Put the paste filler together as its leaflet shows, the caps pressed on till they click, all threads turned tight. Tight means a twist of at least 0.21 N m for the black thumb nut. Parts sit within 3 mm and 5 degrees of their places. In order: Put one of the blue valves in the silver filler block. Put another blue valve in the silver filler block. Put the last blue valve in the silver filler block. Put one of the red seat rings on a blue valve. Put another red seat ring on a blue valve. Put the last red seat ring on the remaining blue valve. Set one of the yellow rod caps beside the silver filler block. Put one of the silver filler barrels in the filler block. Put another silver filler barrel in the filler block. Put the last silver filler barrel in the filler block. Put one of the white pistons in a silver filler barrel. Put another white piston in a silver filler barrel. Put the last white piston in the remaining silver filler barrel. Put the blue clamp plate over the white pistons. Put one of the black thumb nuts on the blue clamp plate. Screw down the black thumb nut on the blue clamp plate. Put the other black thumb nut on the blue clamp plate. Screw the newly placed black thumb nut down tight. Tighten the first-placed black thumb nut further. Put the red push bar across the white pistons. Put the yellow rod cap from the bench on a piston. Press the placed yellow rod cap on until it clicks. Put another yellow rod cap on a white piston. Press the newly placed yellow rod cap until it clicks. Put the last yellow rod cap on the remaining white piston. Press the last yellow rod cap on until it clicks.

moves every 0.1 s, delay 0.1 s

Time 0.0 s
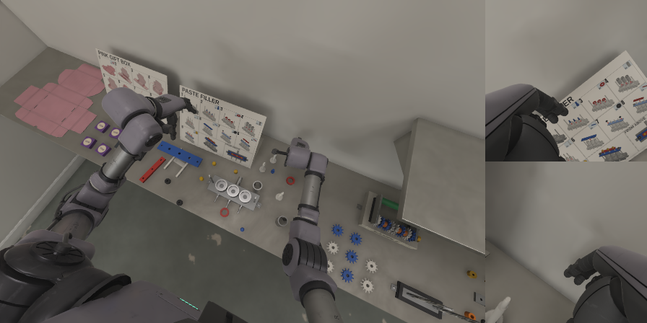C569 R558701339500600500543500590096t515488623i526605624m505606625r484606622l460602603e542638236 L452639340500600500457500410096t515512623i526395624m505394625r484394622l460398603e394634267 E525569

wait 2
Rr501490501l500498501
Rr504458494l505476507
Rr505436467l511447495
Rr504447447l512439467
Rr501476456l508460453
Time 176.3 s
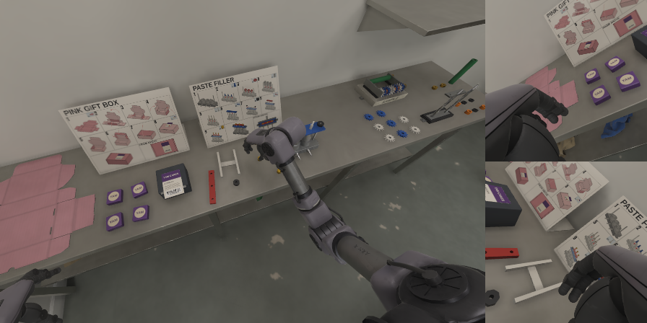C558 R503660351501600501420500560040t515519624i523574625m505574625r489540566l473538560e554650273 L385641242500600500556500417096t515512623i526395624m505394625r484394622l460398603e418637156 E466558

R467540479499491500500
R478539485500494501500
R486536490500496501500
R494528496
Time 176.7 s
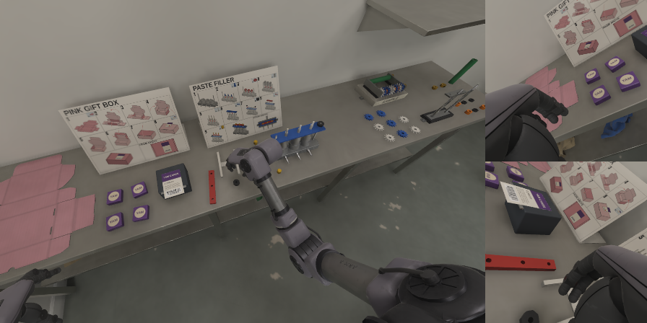C558 R493674344500600500415500552040t515519624i523574625m505574625r489540566l473538560e545652264 L385641242500600500556500417096t515512623i526395624m505394625r484394622l460398603e418637156 E466558

R497520499500499500500
R499511500
hold
hold
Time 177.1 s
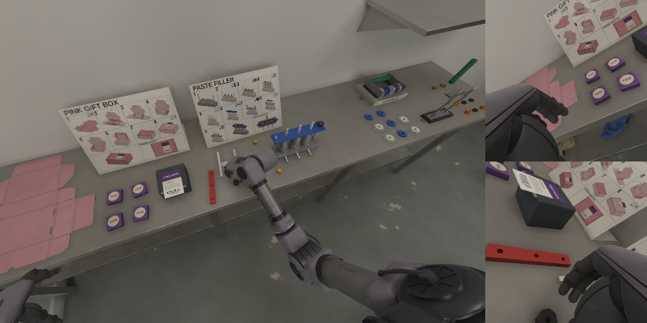C558 R492682343500600500414501551040t515519624i523574625m505574625r489540566l473538560e545652262 L385641242500600500555500417096t515512623i526395624m505394625r484394622l460398603e418637156 E466558

hold
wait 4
R500508500
R500516500
R500519499
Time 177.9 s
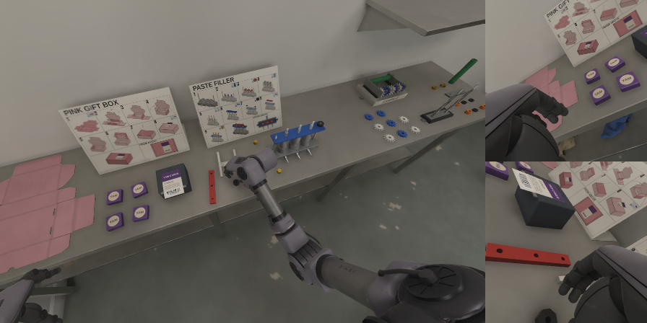C558 R492684344500600500414500551040t515519624i523574625m505574625r489540566l473538560e546653262 L385641243500600500556500417096t515512623i526395624m505394625r484394622l460398603e418637156 E466558

R500516499t500502500i500499500m500499500
R500513499t500505500i500496500m500495500
R500510500t500505500
R500506500t500505500i500496500m500495500
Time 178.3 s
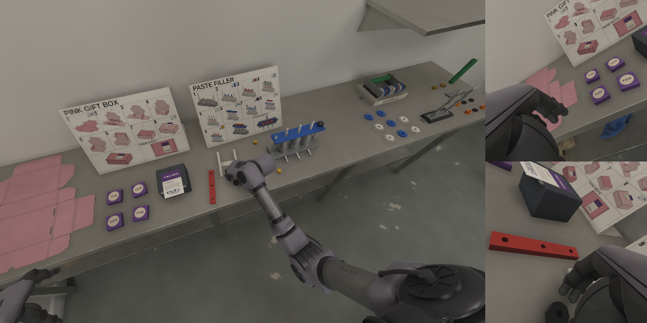C558 R492690343500600500414500551035t515522624i523572625m505571625r489540566l473538560e546653261 L385641243500600500556500417096t515512623i526395624m505394625r484394622l460398603e418637156 E466558

Rt500504500i500496500m500495500
Rt500504500i500496500m500495500
Rt500504500i500496500m500495500
Rt500500499i500496500m500498500
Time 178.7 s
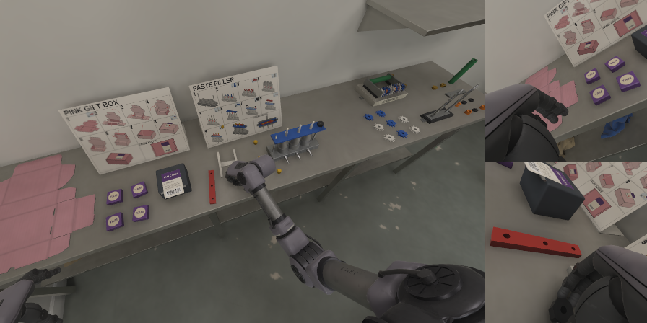C558 R492691343500600500414500551025t515526625i522567625m505566625r489540566l473538560e547653261 L385641243500600500556500417096t515512623i526395624m505394625r484394622l460398603e418637156 E466558

Rt500501500i500501500m500499500
Rt500506499i500499500m500498499r500500499l500500499
Rt501512497i500497499m500496498r500500497l500500497
R500497500t501515496i500494498m500494497
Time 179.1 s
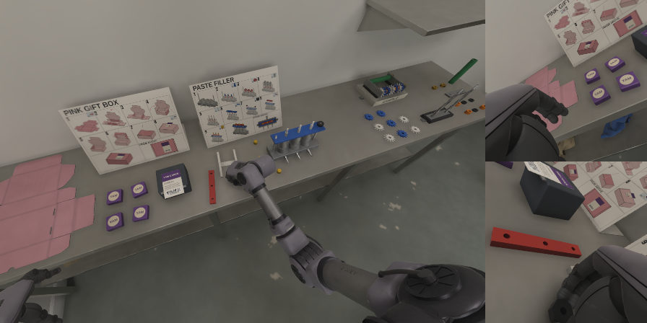C558 R492691343500600500414500551024t515527625i522567625m505565626r489540566l473538559e547653261 L385641243500600500556500417096t515512623i526395624m505394625r484394622l460398603e418637156 E466558

R500492500r500500497
R500483500t501512497i499493498m500492497r500500497l500500498
R500479500m500493498l500500498
R500484500r500500497l500500498
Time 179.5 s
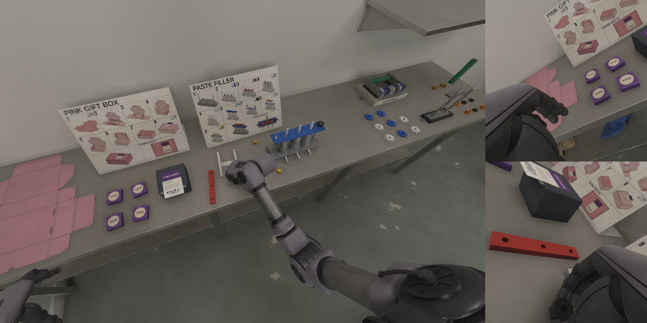C558 R492686343500600500414500551022t515528624i522567625m505565625r489540562l473538556e546653261 L385641243500600500555500417096t515512623i526395624m505394625r484394622l460398603e418637156 E466558

R500494500500500500500r500500497l500500498
hold
Rr500501497l500501498
hold
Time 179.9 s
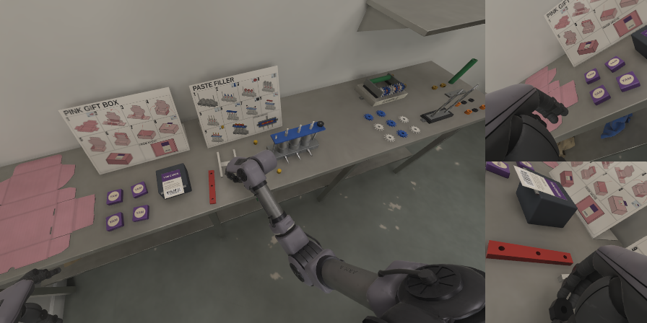C558 R492683343500600500414500551022t515528624i522566625m505565625r489540558l473538554e546653261 L385641243500600500556500417096t515512623i526395624m505394625r484394622l460398603e418637156 E466558

hold
R501491501r500501499l500501498
R503481503500499500500
R507471508500498500500
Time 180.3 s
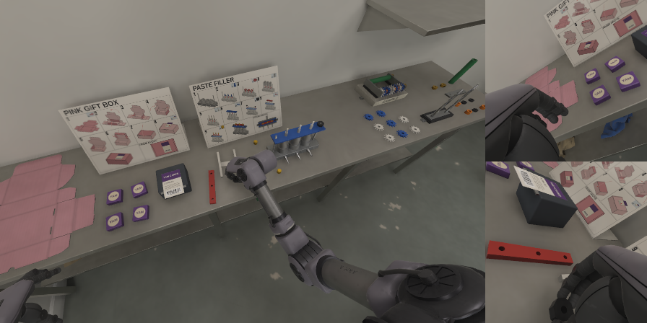C558 R492681343500600500414500551022t515528624i522566625m505565625r488542556l473539552e546652263 L385641242500600500556500417096t515512623i526395624m505394625r484394622l460398603e418637156 E466558

R514466513500496500500
R524462521501494500500
R533461529501491500500
R539465535500490500500
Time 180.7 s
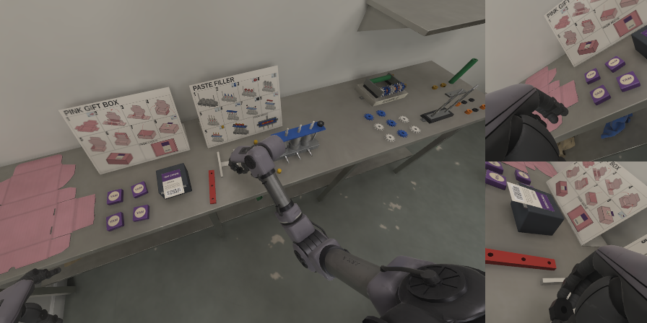C558 R502665352500600501410500543022t515528624i522566625m505565625r488542556l472539551e556648277 L385641243500600500555500417096t515512623i526395624m505394625r484394622l460398603e418637156 E466558

R542469538500489500500
R544474539500488500500
R544479539500488501500
R542483538500489501500
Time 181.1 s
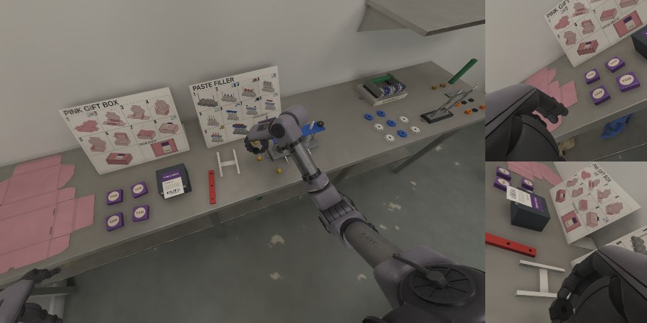C558 R518654366500600502404500529022t515528624i522566625m505565625r488542556l472539551e575635296 L385641243500600500555500417096t515512623i526395624m505394625r484394622l460398603e418637156 E466558

R538488533501491500500
R531493528501492500500
R524499521500494500500
R515504513500496500500
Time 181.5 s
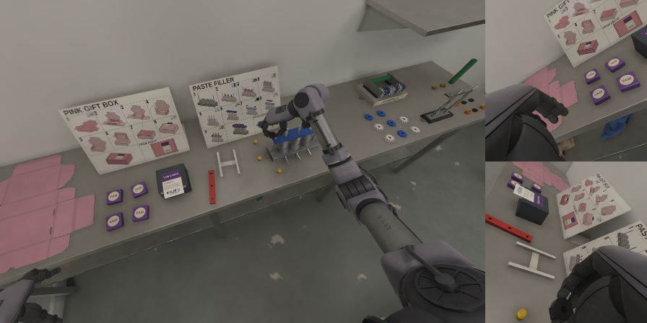C558 R534650380499600502401499515022t515528624i522566625m505565625r488542556l472539551e580624305 L385641243500600500556500417096t515512623i526395624m505394625r484394622l460398603e418637156 E466558

R507508506
R501507501
R499503500
hold
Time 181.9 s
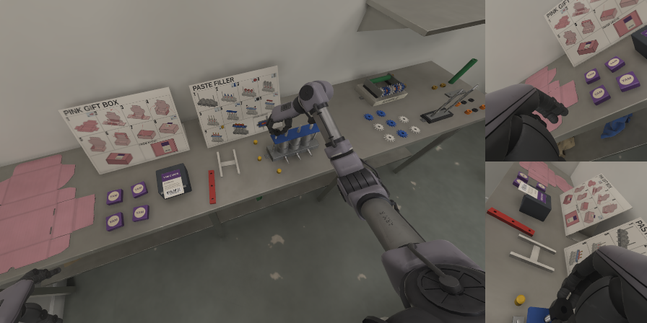C558 R536652382500600502401499514022t515528624i522566625m505565625r488542556l472539551e580623305 L385641243500600500556500417096t515512623i526395624m505394625r484394622l460398603e418637156 E466558

hold
R500500500
R501502500
R501503500
R501504500
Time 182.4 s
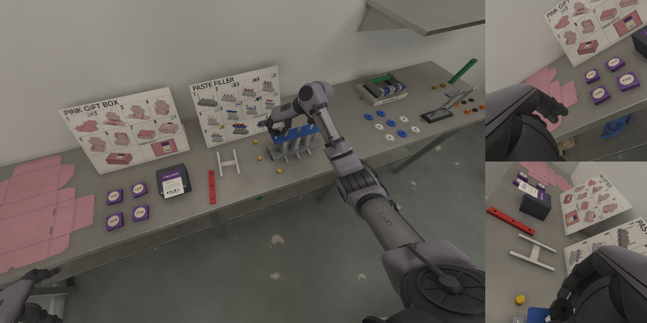C558 R536653382500600502401499514022t515528624i522566625m505565625r488542556l472539551e580624305 L385641243500600500556500417096t515512623i526395624m505394625r484394622l460398603e418637156 E466558

R500504500
R500505500
R500505500
R500506500
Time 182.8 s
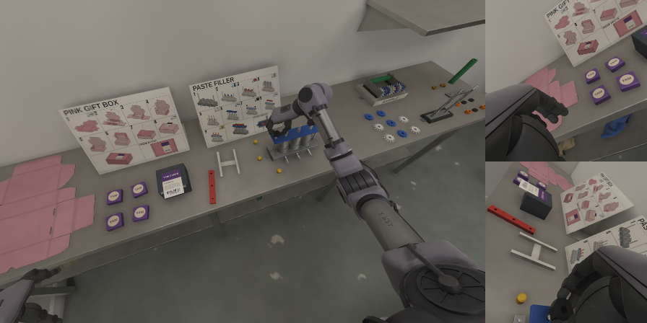C558 R536655382500600502401499514022t515528624i522566625m505565625r488542556l472539551e580624305 L385641243500600500556500417096t515512623i526395624m505394625r484394622l460398603e418637156 E466558

R500506500
R500506500
R500505500
R500503500
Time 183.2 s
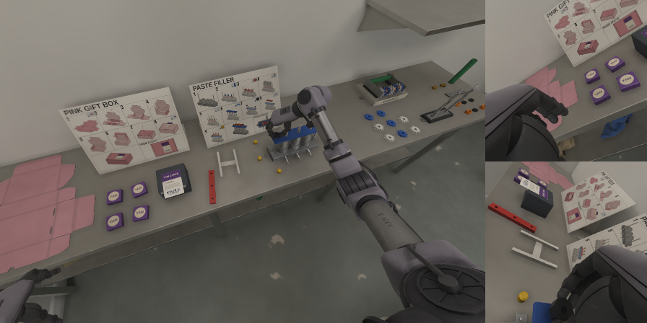C558 R536657382500600502401499514022t515528624i522566625m505565625r488542556l472539551e580625304 L385641243500600500556500417096t515512623i526395624m505394625r484394622l460398603e418637156 E466558

hold
hold
R500501500500520501500
R500501500500540501500
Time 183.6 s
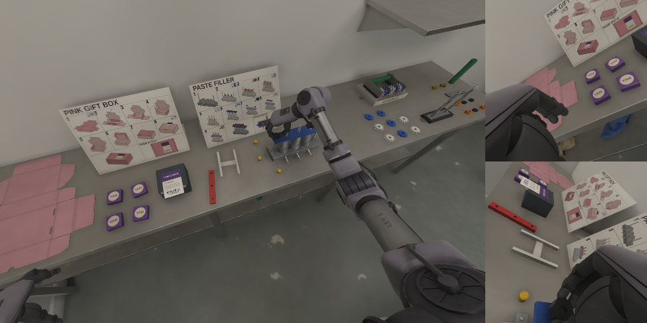C558 R536657382499600502405499532022t515528624i522567625m505564625r488542556l472539551e582626302 L385641243500600500555500417096t515512623i526395624m505394625r484394622l460398603e418637156 E466558

R500501499500550501500
R500501500500548501500t501509498i500495499m500495498r500501500l500501500
R500501500500530501500t501503500i500498500m500498500
Rt501500500i500501500m500501500r500499500l500499500
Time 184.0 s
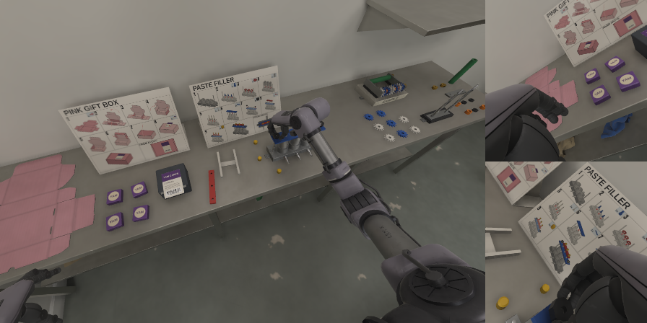C558 R536657382499600502435498576023t514527624i522567625m505564625r488543556l472540551e584635293 L385641243500600500556500417096t515512623i526395624m505394625r484394622l460398603e418637156 E466558

R500501501500502500500t501499500r500499500l500499500
R500501500i500501500m500501500
Rt500499500i500501500m500501500
Rt500497500i500504500m500503500
Rt500493500i501507500m500509500r500499503l500500502
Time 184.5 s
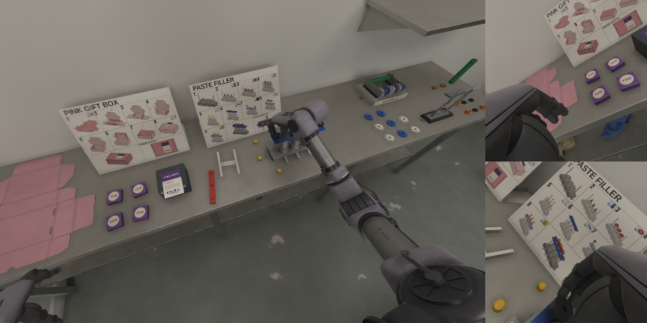C558 R536657382499600502435498576027t515526624i522569625m505566625r488542556l473539551e583635293 L385641243500600500556500417096t515512623i526395624m505394625r484394622l460398603e418637156 E466558

Rt500492500i501507500m500510500r500499505l500499505
Rt500495500m500507500r500499507l500498505
Ri500501500r500499506l500499505
Rr500500505l500500504
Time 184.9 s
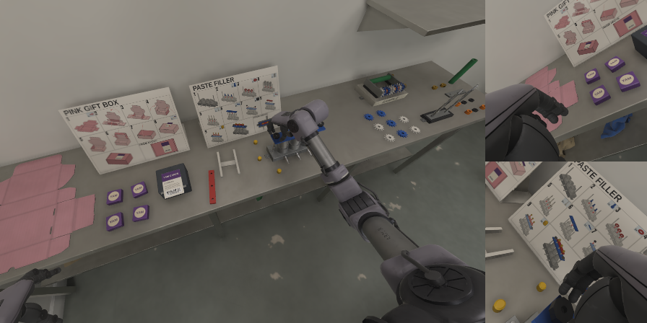C558 R536657382499600502435498576042t515519624i523576625m505575625r489540563l473537556e583635293 L385641243500600500555500417096t515512623i526395624m505394625r484394622l460398603e418637156 E466558

R499500501t500499500i500501500m500501500r500500503
R494501508499500500500t500495500i500504500m500504500
R487501513498500499500t500493500i501506500m500507500
R481501509
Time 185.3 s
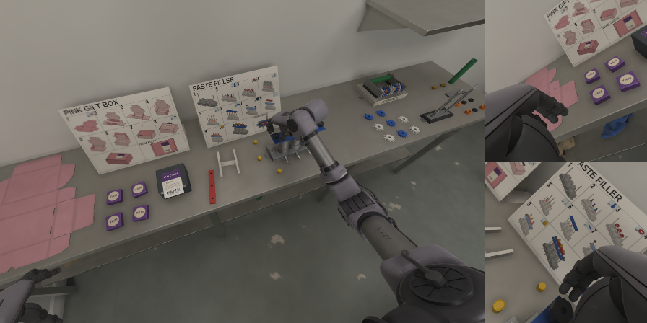C558 R534658384499600501435499576046t515516624i523578625m505577625r489540566l473538559e578635295 L385641242500600500556500417096t515512623i526395624m505394625r484394622l460398603e418637156 E466558

R480500502m500503500
R481500504
R484500511t503510500
R492499519t502513500
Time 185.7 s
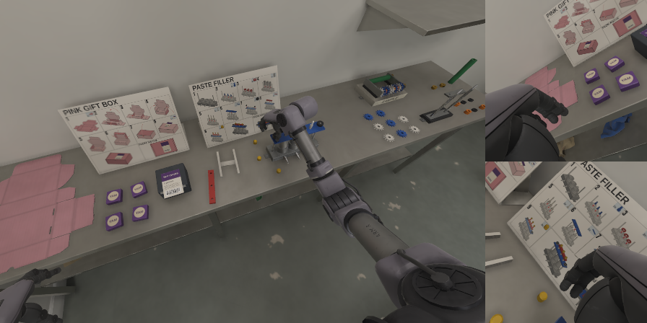C558 R527658386500600500435501576065t516502624i524581625m505582625r489540566l473538559e568634297 L385641242500600500556500417096t515512623i526395624m505394625r484394622l460398603e418637156 E466558

R503499521t498515500
R514498516t495512500
R521499507t493505500
R521501495t494500500
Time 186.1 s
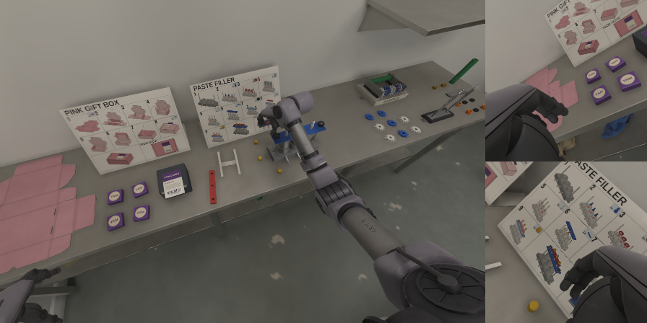C558 R529657393500600500436500577047t518520624i524581625m505582625r489540566l473538559e569631301 L385641243500600500555500417096t515512623i526395624m505394625r484394622l460398603e418637156 E466558

R515502487t496496500
R506502482t498491500
R497502481t501488501
R487502484t505487501
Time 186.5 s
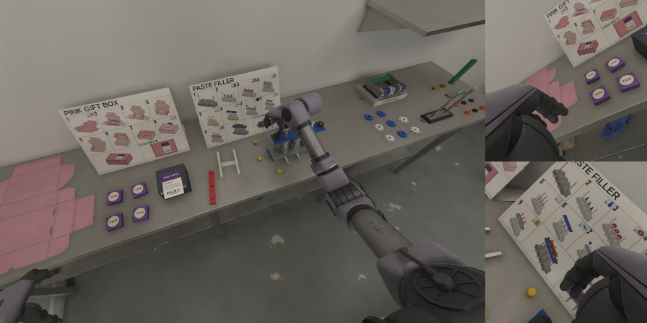C558 R534657388501600501435500576049t506517623i524581625m505582625r489540566l473538559e575634297 L385641243500600500555500417096t515512623i526395624m505394625r484394622l460398603e418637156 E466558

R480502490t508491501
R479501501t511498501
R482500511t510505501
R491499518t506510501
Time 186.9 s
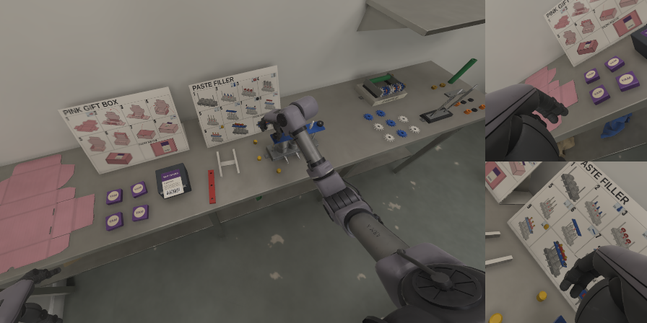C558 R527658387500600500435500576066t518500624i524581625m505582625r489540566l473538559e568634297 L385641242500600500556500417096t515512623i526395624m505394625r484394622l460398603e418637156 E466558

R501499520t501513500
R513499516t498513500
R521499509t495510500
R522500497t494502500
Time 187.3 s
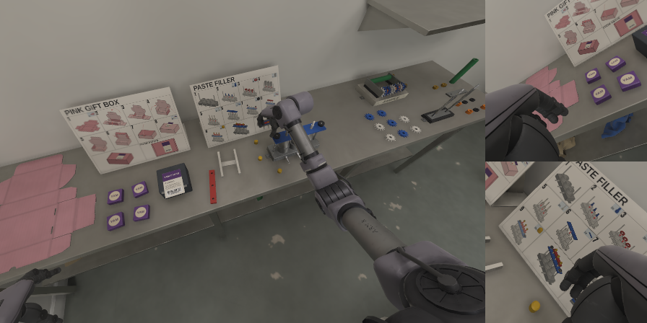C558 R528658393500600500436500577050t524517624i524581625m505582625r489540566l473538559e569631301 L385641243500600500555500417096t515512623i526395624m505394625r484394622l460398603e418637156 E466558

R517501487t492496500
R508503481t491489501
R499504479t493482502
R490505481t498477502
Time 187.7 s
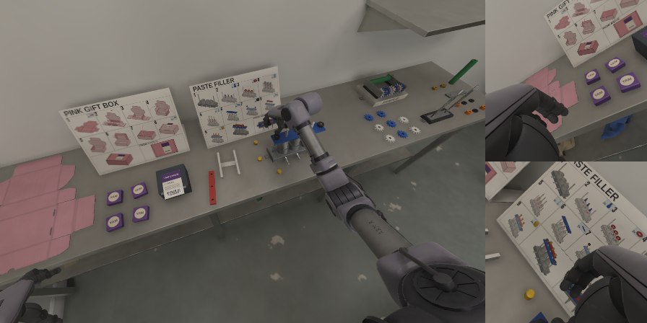C558 R533657389500600502436499576036t511531622i524581625m505582625r489540566l473538559e575634297 L385641243500600500555500417096t515512623i526395624m505394625r484394622l460398603e418637156 E466558

R483505486t502473502
R480505494t507472502
R481506501t513473502
R489507508t519482502
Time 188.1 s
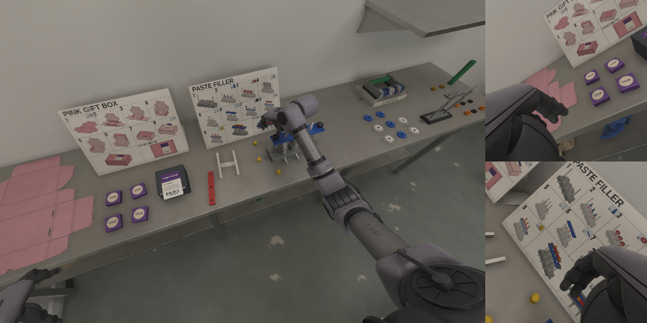C558 R528656388501600502435499576057t496509621i524581625m505582625r489540566l473538559e568634298 L385642243500600500556500417096t515512623i526395624m505394625r484394622l460398603e418637155 E466558

R498507511t523493502
R507507508t523501502
R513508501t523507502
R514508492t518511501
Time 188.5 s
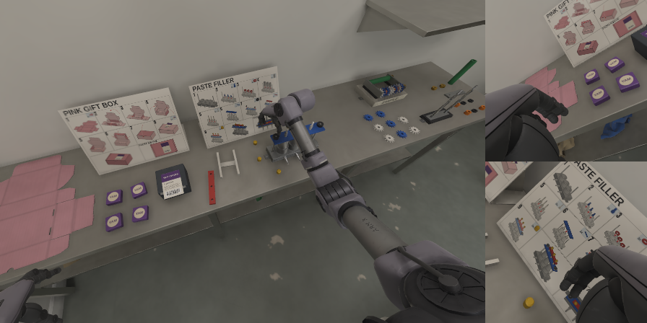C558 R530656393502600500435501576070t512496623i524581625m505582625r489540566l473538559e568630301 L385641243500600500556500417096t515512623i526395624m505394625r484394622l460398603e418637156 E466558

R511508484t513512501
R503509479t509510500
R496509477t507508501
R495509481t505507501
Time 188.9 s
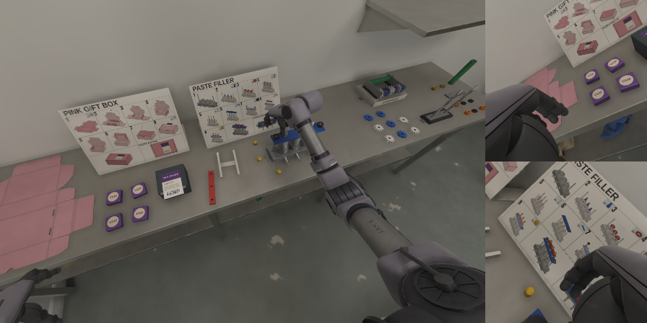C558 R534656387502600500435501576060t522506624i524581625m505582625r489540566l473538559e575633297 L385642243500600500555500417096t515512623i526395624m505394625r484394622l460398603e418637156 E466558

R499507487t503509501
Rt497506500
Rt492500500
R500499500t491498500
